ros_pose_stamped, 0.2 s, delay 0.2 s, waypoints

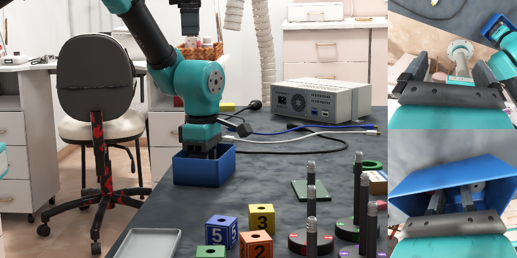R 626 52 19, 0 0 -100, -34 -94 0, 33. L 604 273 296, 0 0 -100, 0 -100 0, 94. Camera 650 -1256 411, -3 97 -23, 100 2 -4
right_pose: {position: {x: 0.6259, y: 0.0517, z: 0.0186}, orientation: {x: 0.985, y: -0.174, z: -0.002, w: 0.001}}
right_gripper: {position: 0.0331}
left_pose: {position: {x: 0.6038, y: 0.2734, z: 0.2963}, orientation: {x: 1.000, y: 0.000, z: 0.000, w: 0.000}}
left_gripper: {position: 0.0940}

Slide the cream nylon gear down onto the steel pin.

right_pose: {position: {x: 0.6400, y: 0.0460, z: 0.0186}, orientation: {x: 0.985, y: -0.171, z: -0.003, w: 0.003}}
